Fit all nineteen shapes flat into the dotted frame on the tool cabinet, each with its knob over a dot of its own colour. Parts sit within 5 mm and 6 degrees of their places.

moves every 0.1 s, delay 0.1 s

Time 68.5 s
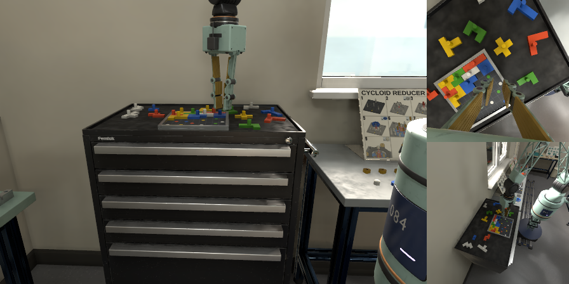C518 R513542479499600501573502431030e552360428

R543505472498496498500
R533507478498497498500
R520507487
R512505493498499498500
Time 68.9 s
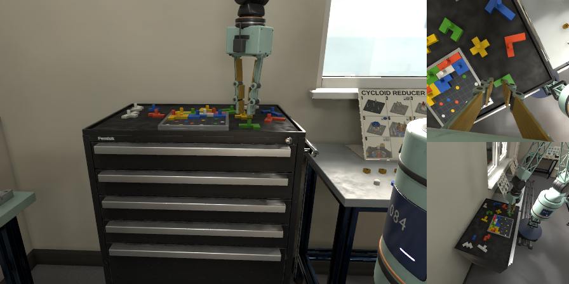C518 R529544468498600501576502435030e560354425

R504503497
hold
hold
hold
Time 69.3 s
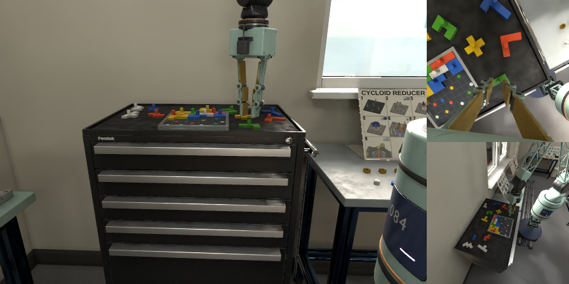C518 R531545467499600500576500436029e561354426

R500506500
R500512500
R500516501
R501513500
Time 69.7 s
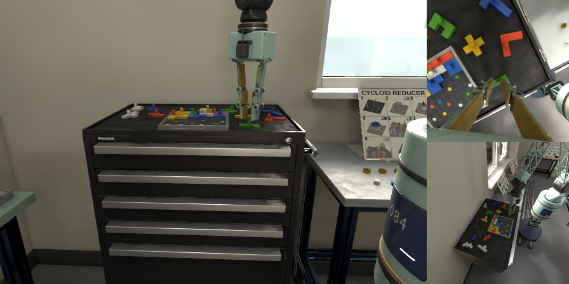C518 R531549467500600499576500436030e559356427

R501507500
R500502500501500500500
hold
R500500499500500500470
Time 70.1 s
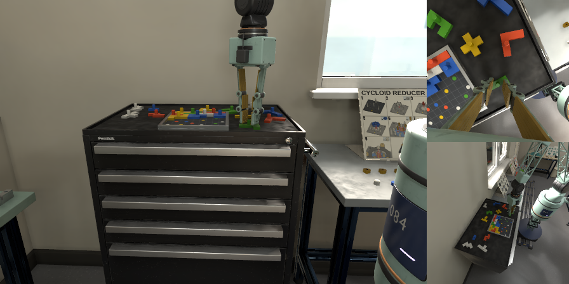C518 R531551467500600500577500436030e558358430

R500500500
hold
hold
hold
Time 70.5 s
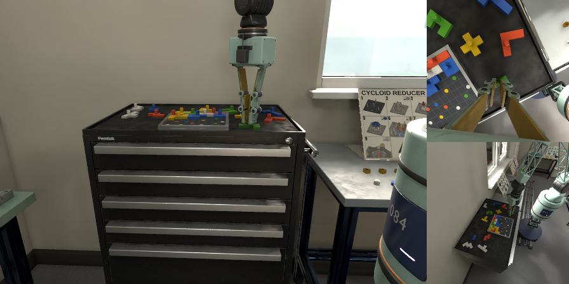C518 R531551467500600500576500436012e558358430

hold
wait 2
R500489500
R500479500500499500500
R499473501500495500500
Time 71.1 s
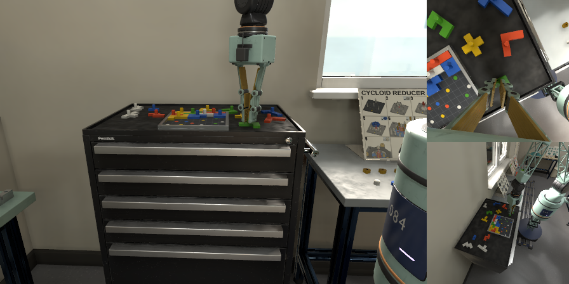C518 R531549467500600500577500436011e558357429

R496477503500489500500
R494485505499480499500
R491492507500472499500
R489498509500465500500
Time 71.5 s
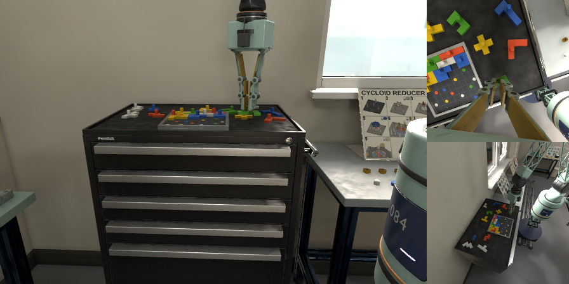C518 R529540469500600500589500454011e562352423

R488499509500462500500
R488500510500460501500
R488501510500460501500
R488500510500460501500
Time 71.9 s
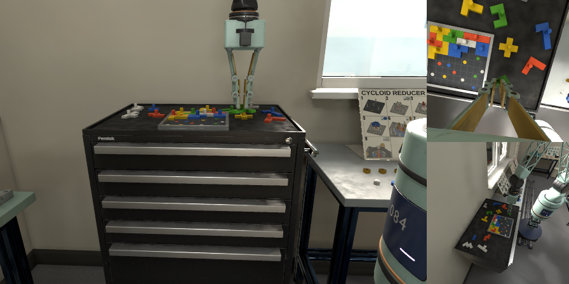C518 R524540473500600499600500508011e560353424

R488500509501460501500
R488500509501460501500
R488500509501460500500
R488500509500460500500
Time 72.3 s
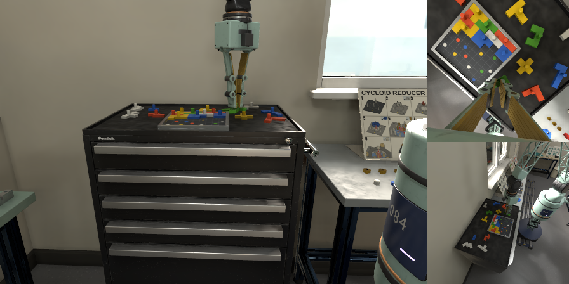C518 R520540477500600500579500562011e558355426

R487500510501460500500
R488500510501460501500
R488500509501460501500
R489500509500460500500
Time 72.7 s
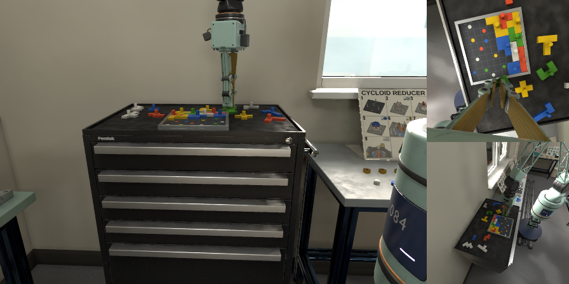C518 R514540481500600500531500595011e555357427

R488500510500460500500
R488500510500460500500
R488501509501460501500
R488501509501461501500
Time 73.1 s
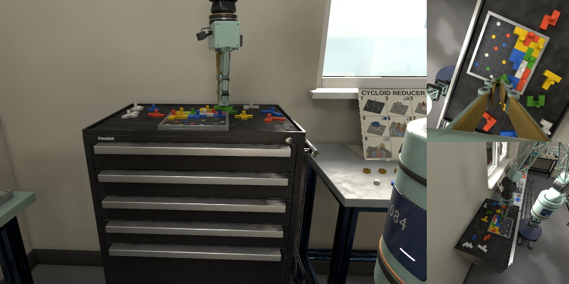C518 R509540484501600500473501596011e552360429

R489501509501464501500
R491502507500470500500
R493504505500477500500
R496504503501486501500
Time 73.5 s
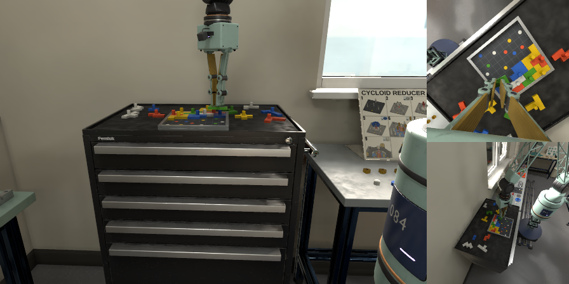C518 R505540488501600500431501572011e550362431

R498503502501492501500
hold
R499500500500499500500
hold
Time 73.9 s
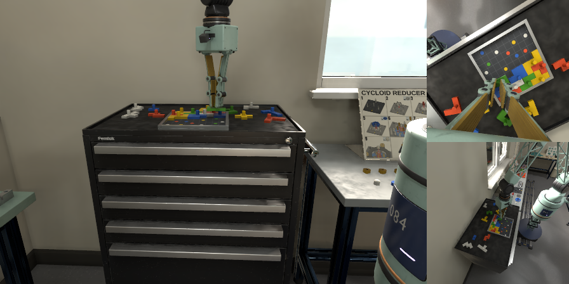C518 R504542488500600501424499565011e549363432

R500500500
R500501500
R500506500
R500512500
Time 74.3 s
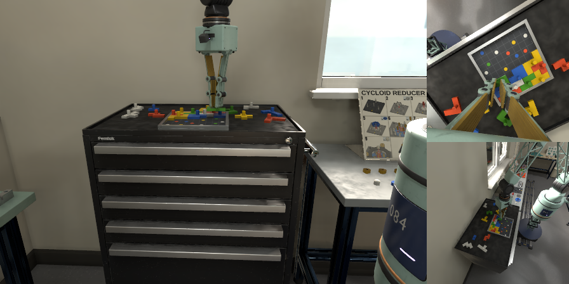C518 R504542488500600501424500565011e549363432

R500515501
R500513500
R501510500
R501508501
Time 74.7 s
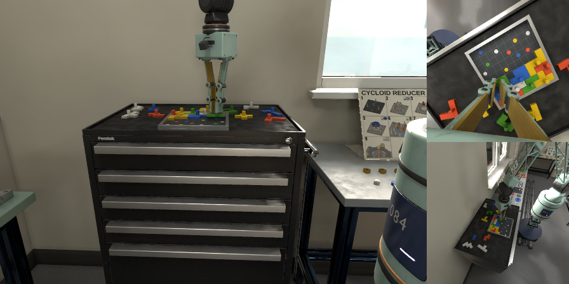C518 R504547488500600500424500565011e547366435

R501504502
R501502501
hold
hold
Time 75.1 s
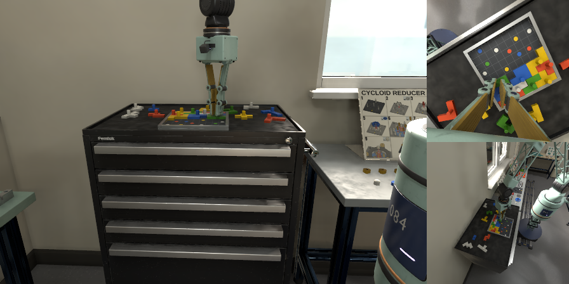C518 R505549489500600500424500565011e546367436

R501500500
hold
R501500500500500500510
R500500500500500500509
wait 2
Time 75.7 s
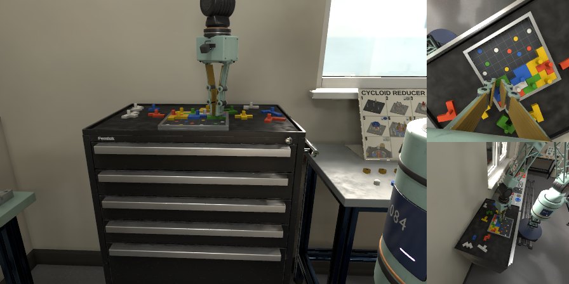C518 R505549489499600501424499565019e546367436

hold
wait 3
R500491500
R502483501500501500509
R508482504500505500500
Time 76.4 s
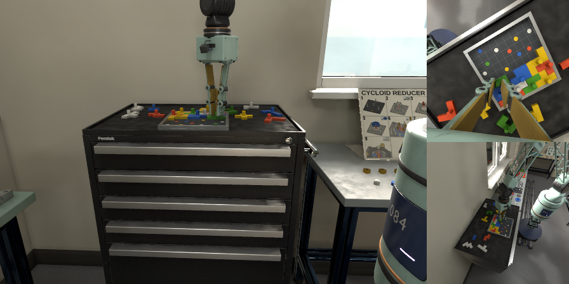C518 R505548489500600500424499565021e547367435

R515490508500510500500
R528495516499519500500
R541495522499528500500
R552497528499535500500
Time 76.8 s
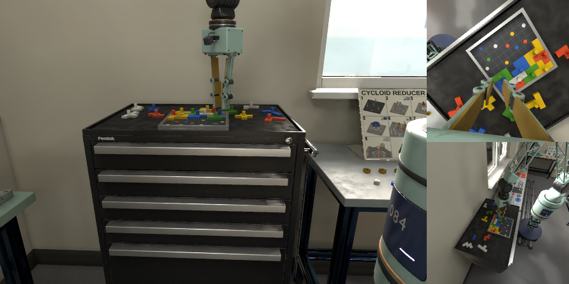C518 R511543492499600501434499575030e553363435

R557499530500539499500
R558500531500540499500
R558501531500540498500
R556502531500539498500
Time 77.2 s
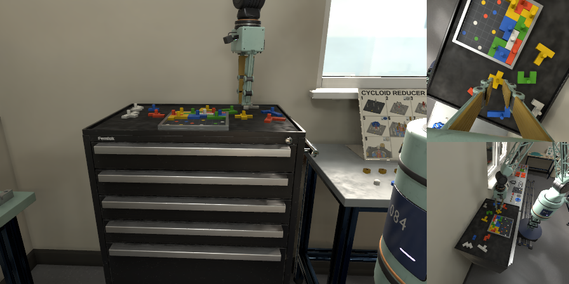C518 R533542504498600500483500598030e567362442

R552504529501536498500
R543506523501530498500
R533507518501523498500
R520507512501514498500
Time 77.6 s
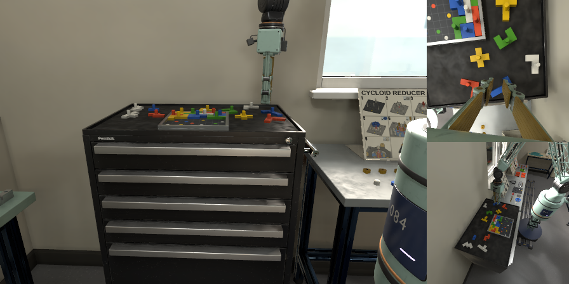C518 R555543516498600499534501594030e579364450

R511505507501507498500
hold
hold
R500500500501500499500
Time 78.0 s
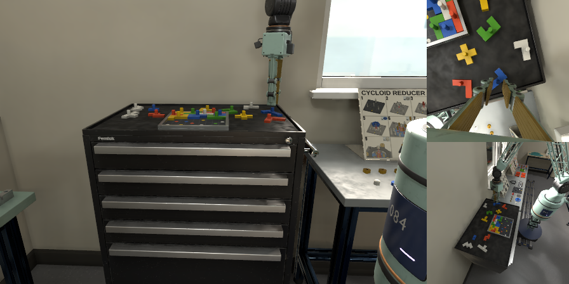C518 R561545519499600499547501588030e582366453

hold
R500501500
R499507500
R500513500
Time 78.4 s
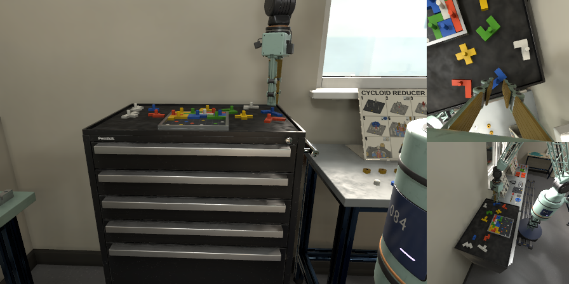C518 R561545519500600500547500588030e582366452

R500515500
R500512500
R500507500
hold
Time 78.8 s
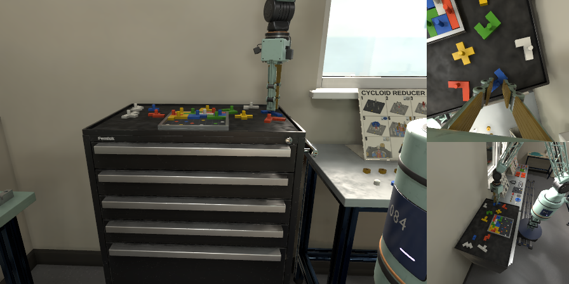C518 R561551519500600500547500588030e580369456

hold
R500499500500500500470
hold
hold
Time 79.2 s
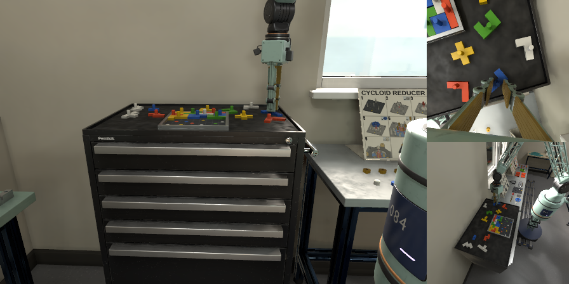C518 R561551519500600500547500588030e580369456

hold
hold
hold
hold
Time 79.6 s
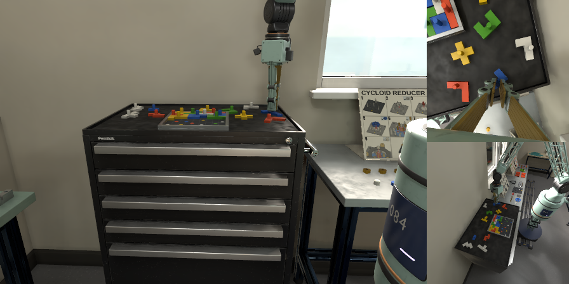C518 R561551519500600500547500588011e580369456

hold
R500490500
R499479499500501500500
R495473494500505500500
R489476489500511500500
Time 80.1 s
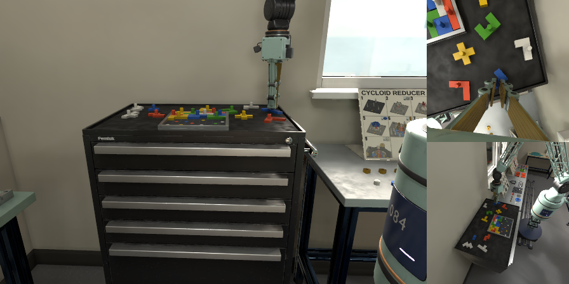C518 R561547519500600500547500588011e581367453

R479485479499520500500
R471491471499528500500
R466498466499532500500
R465499465499534500500
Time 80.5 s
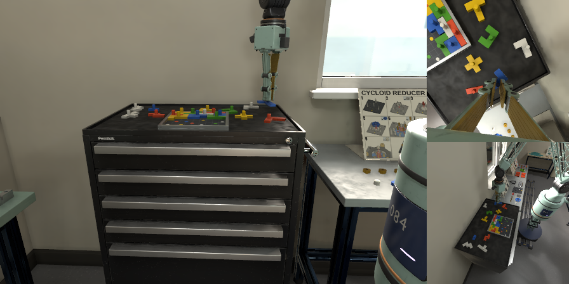C518 R553540511500600501569499572011e578361445

R465500464499534501500
R464500465499534501500
R465500465498534502500
R465499465498534502500
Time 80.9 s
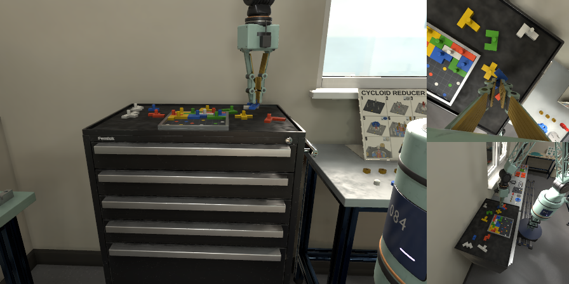C518 R538540497501600502595498531011e568358436

R465500465498534502500
R465500465499533501500
R466501466499533501500
R467500465499533501500
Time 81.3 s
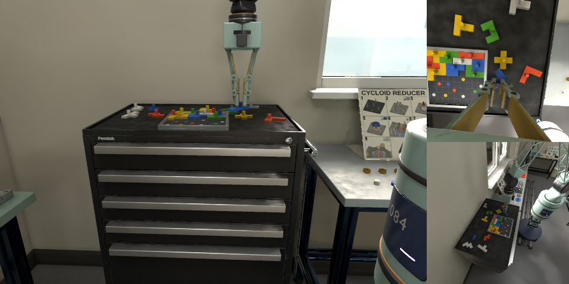C518 R524540482501600501598499482011e559356428

R466500466499533502500
R467502467498532502500
R472503471498528502500
R478504478498521501500
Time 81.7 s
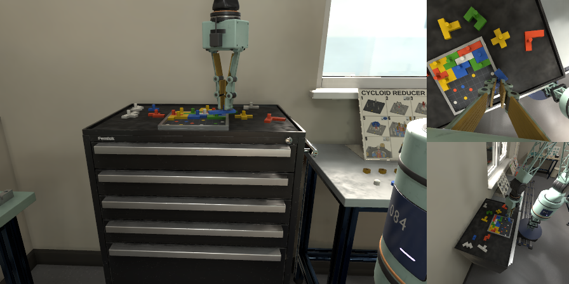C518 R510540468501600501579500438011e551355420

R486503486499513501500
R492503493499507501500
R498502497499503501500
R500501499499501501500
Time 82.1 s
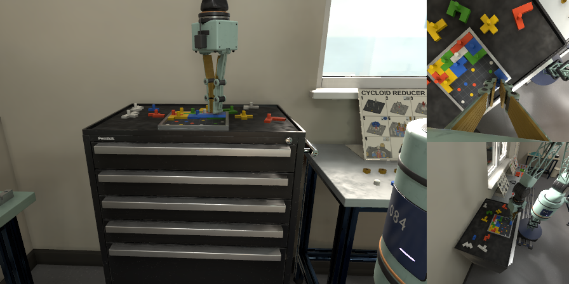C518 R503541461501600501563500423011e546356417

R500500500
hold
hold
R500501500
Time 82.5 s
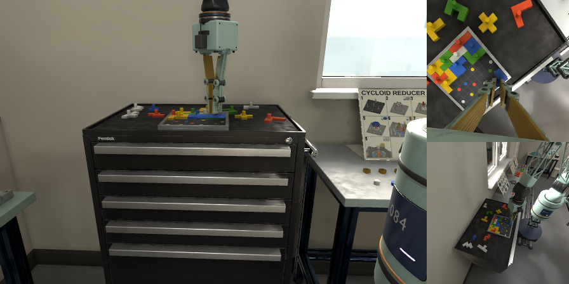C518 R503541461500600500562500422011e546356417

R500506500
R500512500
R500515500
R500513500
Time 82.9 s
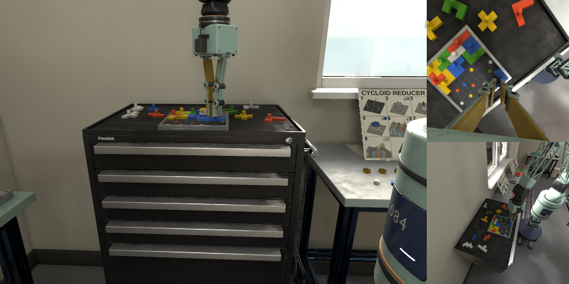C518 R503545461500600500563499422011e545358419

R500510499
R500507499
R501504499
R501502499
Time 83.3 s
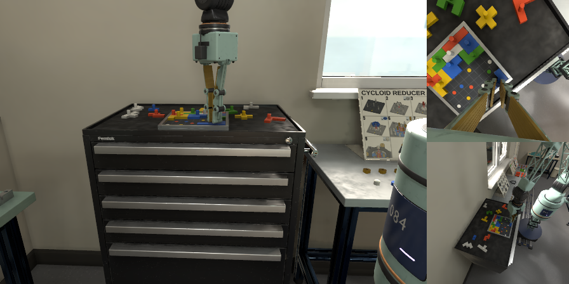C518 R503549461500600500563500422011e542360421

hold
hold
hold
R500500500500500500510
hold
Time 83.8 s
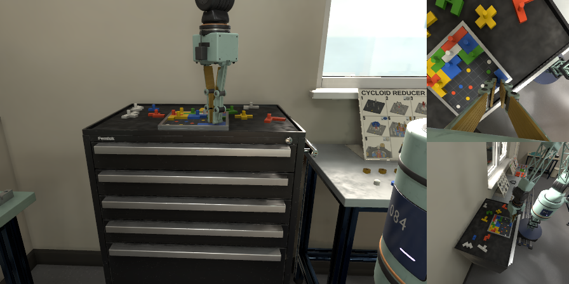C518 R503549460500600500563500422011e542360421

hold
hold
hold
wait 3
R500491500
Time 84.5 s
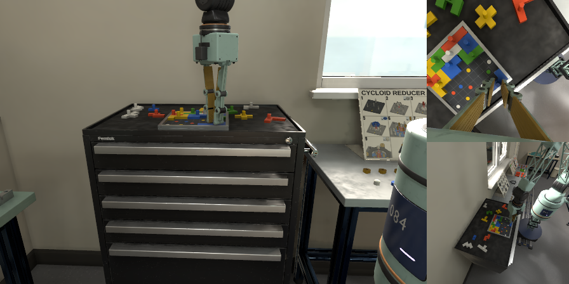C518 R503549460500600500562500422022e542360421

R500483501500500500508
R503483506500499500500
R507490515500498500500
R513494528500496499500
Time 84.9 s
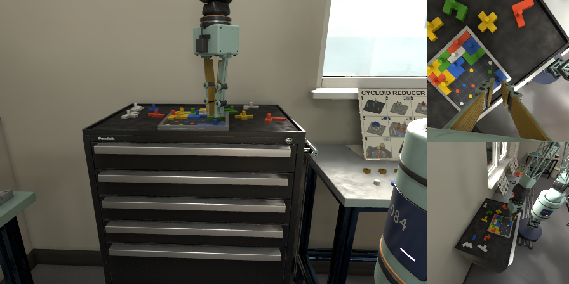C518 R504544462500600500563500423026e545357419

R519495539500495499500
R522498549500493499500
R525500554501492499500
R525500556502492499500
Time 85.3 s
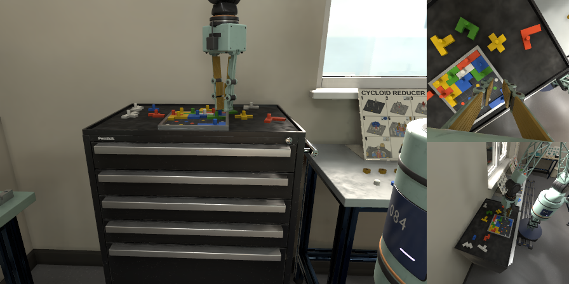C518 R512542479500600499570499428029e551359426

R525501557502492499500
R525501557502492499500
R526501557503492499500
R526500556503492499500
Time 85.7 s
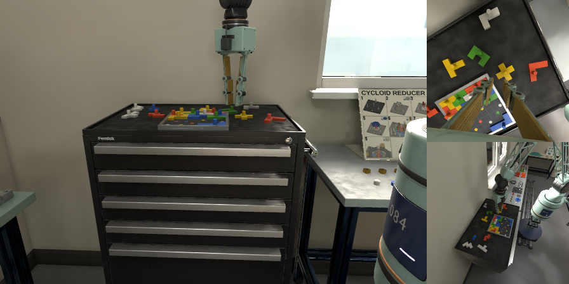C518 R522542503501600499578499437029e558364439

R526500557504492498500
R526501556503493498500
R525501556503493499500
R524502554503493499500
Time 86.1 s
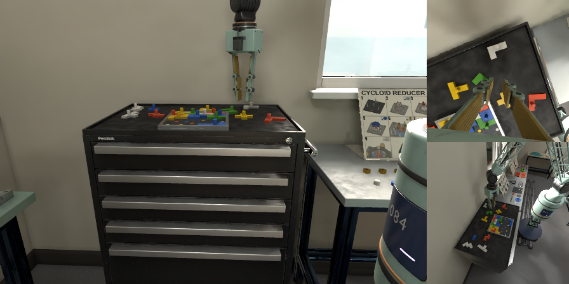C518 R533542526502600501584499446029e565370451

R523503550504493499500
R519506542504494499500
R514507532503495499500
R508507520
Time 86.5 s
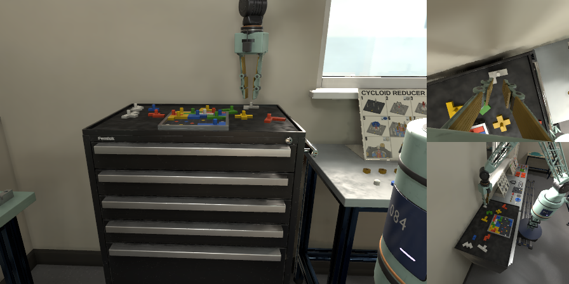C518 R542543545502600502589500454029e571377461

R504505511503498499500
hold
hold
hold
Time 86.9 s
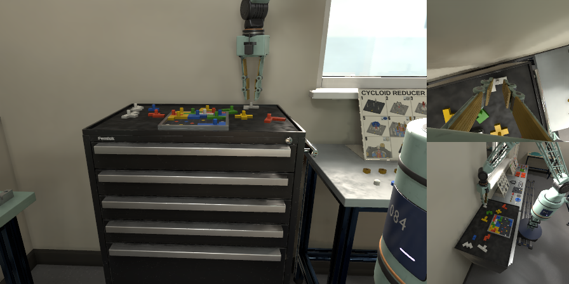C518 R544545549502600504590500457029e572380465

hold
hold
R500506500
R500513501
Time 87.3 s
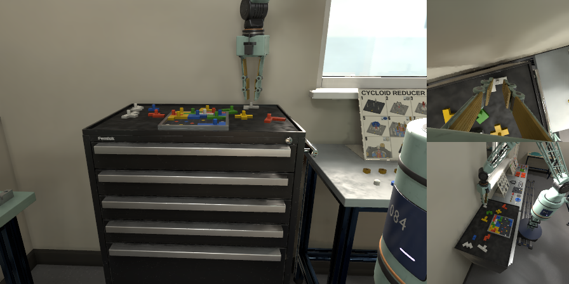C518 R544545549502600505590500456029e571380464

R500516501
R500513500
R500506500
hold
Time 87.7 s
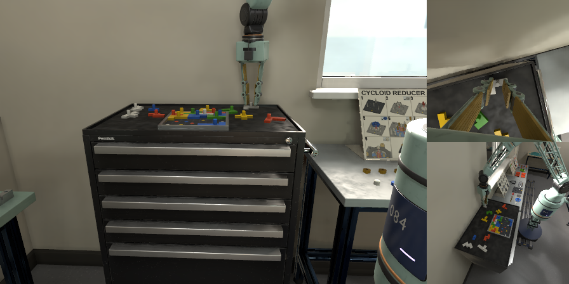C518 R544551549503600505590500456029e570383467

hold
R500500499500500500470
hold
hold
hold
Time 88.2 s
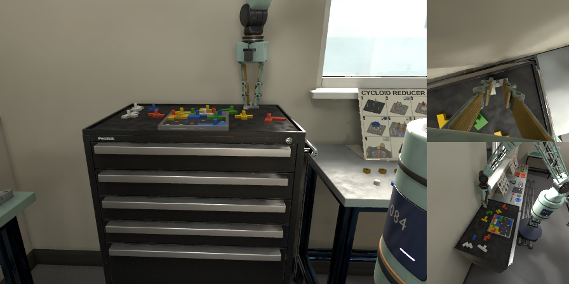C518 R544551549503600505590500456027e570383467

hold
hold
hold
hold
R500489500
